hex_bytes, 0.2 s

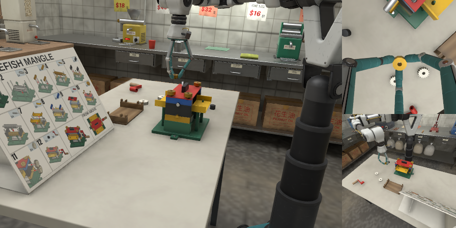R 33 267 1219, 0 100 0, -100 0 6, 21, tips 0 -16 198, 16 9 199, -14 8 199. Base. Camera 413, 2 34 94, 100 -6 0

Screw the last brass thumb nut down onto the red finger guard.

A527A673480280C32DF68800800800800800800800800800800800800
